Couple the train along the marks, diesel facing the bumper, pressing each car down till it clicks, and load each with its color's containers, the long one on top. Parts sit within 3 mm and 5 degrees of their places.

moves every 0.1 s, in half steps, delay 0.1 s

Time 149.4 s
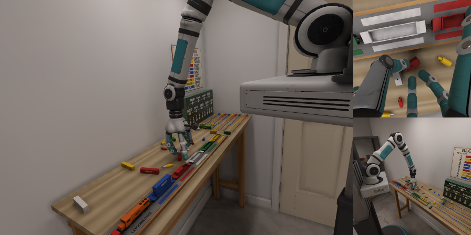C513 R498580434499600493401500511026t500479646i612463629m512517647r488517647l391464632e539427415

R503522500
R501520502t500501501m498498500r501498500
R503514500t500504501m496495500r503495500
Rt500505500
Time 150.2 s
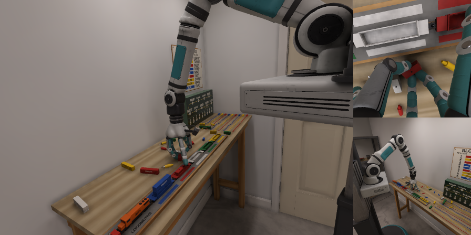C513 R498586434499600493401500511015t500484647i612463629m508512647r491512647l391464632e536431416

Ri497501503r501498498l499500499
Rt500503498i496501504
R503496500i496501504m499498499r500499499l500500499
R504484499i498501502
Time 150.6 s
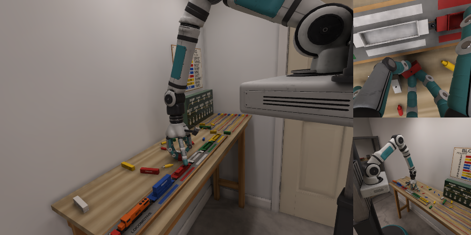C513 R498586434499600493401500511014t500483646i611464631m508511647r491512647l392465634e536431416

R505468496500502500500
R506450478500510500500
R512444455500522500500
R515456425500534500500
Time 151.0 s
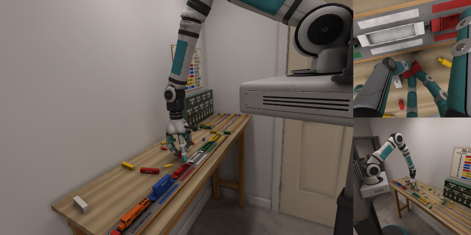C513 R498580432499600493401500514015t500484646i608465634m508512647r491512646l395466636e539426414

R519478407500544500500
R518492406500544500500
R518500418500540500500
R513508446497526500500
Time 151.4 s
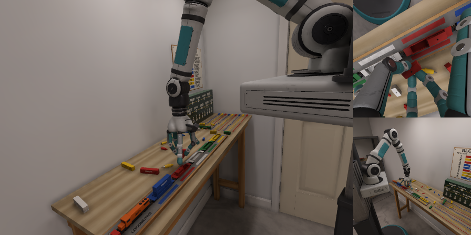C513 R501574414497600494409500542015t500484646i608465634m508512647r491512646l395466636e541418403

R507514473497514500500
R503510490
hold
hold
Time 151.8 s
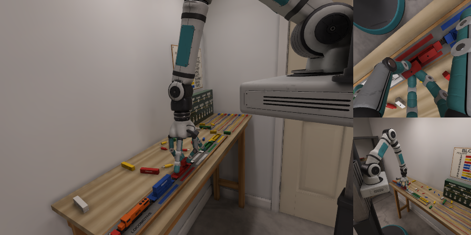C513 R503577407497600494416501554015t500484646i608465634m508512647r491512646l395466636e539419399

hold
R500502500500502503500
R500506500499504506500
R502508499
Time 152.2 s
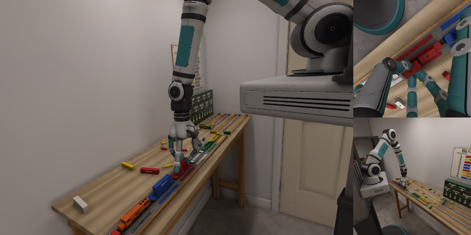C513 R502577407496600494416500554015t500484646i608465634m508512647r491512646l395466636e539419400

R502508499
R500506497
R500504497
R500508497
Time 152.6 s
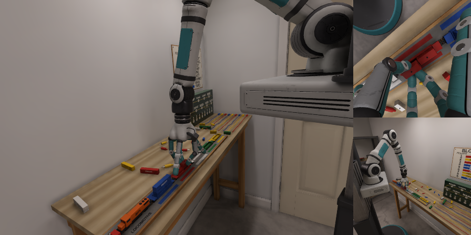C513 R502579406495600494416499555015t500484646i608465634m508512647r491512646l395466636e538420400

R502512499m500497499r500498500l496499497
R503510500
R504506502t500502499m500498499r500499500l497499498
Rt500501500m500499500l501500500
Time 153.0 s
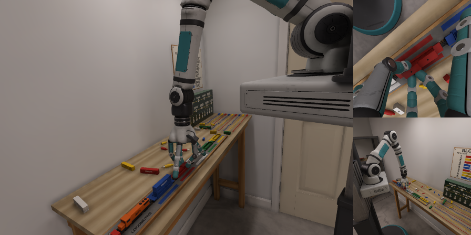C513 R502581406495600494417499555015t500483647i608465634m509512647r491512647l393465634e536422400

R504500499t500499500m500501500r500500499l503501502
Rr500501500l503501502
Rt500499500m501501500r499501500l502501502
Rt500499500m501501500r499502500
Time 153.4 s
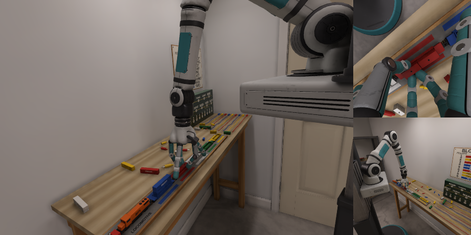C513 R502582406494600494416499555016t500482647i608465634m509512647r491512646l395466636e536422401

Rt500497500m502503500r498503500l502501502
Rm502503500r498503500l500499500
Rt500499500i502499498m503504500l495498496
Ri503499497m502502500l493498494
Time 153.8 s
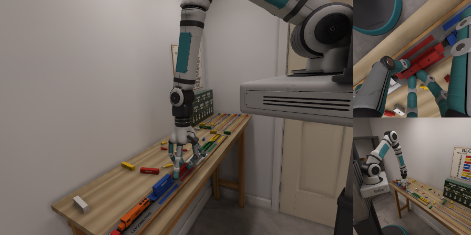C513 R502582406495600494416499555022t500480647i608465634m510515647r489515647l396466637e536422401

Ri504499496r499501500
Rl496499496
hold
Ri502499498l496499496
Rl494498494
R503496500
R503484500i504499496
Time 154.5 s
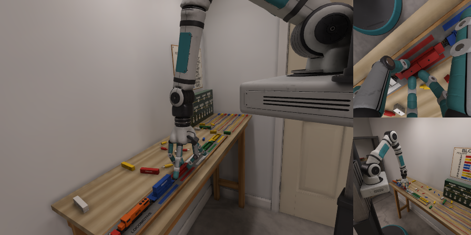C513 R502582406495600494416499555025t500480647i609465633m512516647r488517647l392465633e536422401

R500470500500502500500t500499500m500501500l496499496
R484464502500518497500l496499496
R464468504500540497500i502499498
R446478507501558494500
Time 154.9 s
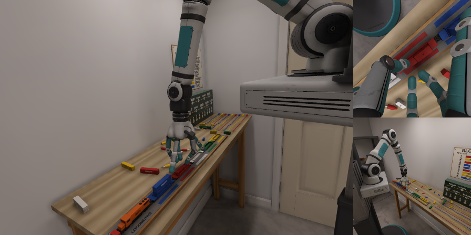C513 R498575407495600494425500566026t500479647i609465633m512517647r488517647l390465632e539419399

R437486508500568493500
R430494509500576493500i504499496
R427498511501580494500
R424500511502580496500
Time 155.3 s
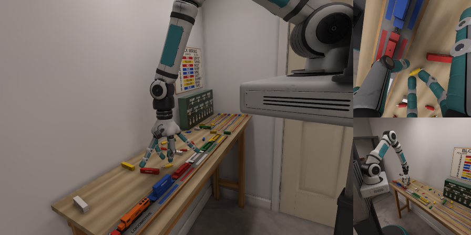C513 R485574409498600496463503593026t500479647i609465633m512517647r488517647l390465632e536421398

R425504509502580496500
R434512508503574498500
R446520507503562498500
R468524503502540499500
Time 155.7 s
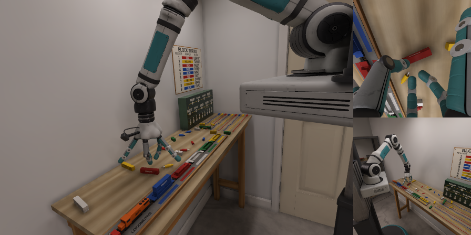C513 R468577411500600499522501598026t500479647i609465633m512517647r488517647l390465632e528432397

R487524502
R500514500501504502500
hold
hold
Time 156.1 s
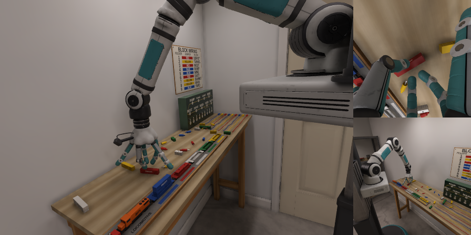C513 R466580411500600500529500596026t500479647i609465633m512517647r488517647l390465632e525435398

R503498500
R503500500
R502508499
R502516499
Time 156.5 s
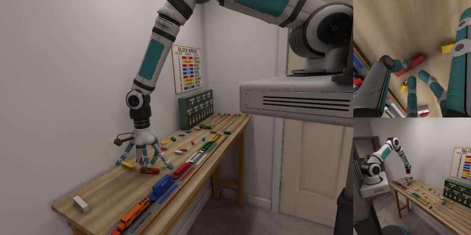C513 R466581411500600500529500596026t500479647i609465633m512517647r488517647l390465632e525435397

R503520498
R504518499t500502500i504498496m499498500r501499500l497498497
R503512500t500506500m497495500r503496500
R503506500
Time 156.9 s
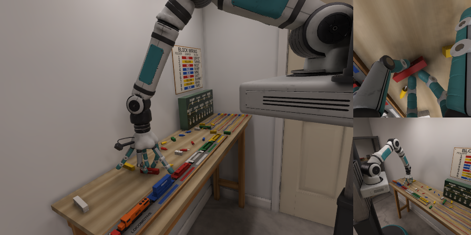C513 R466585411500600500529500596024t500480647i609465633m512517647r488516647l390464632e524438398

Rt500506500m497495500r503496500
Rt500506500m496495500r503496500l499500499
Rt500502499m499498499r501499499
Rt500503497i501500499m498497497r501498498l501501501
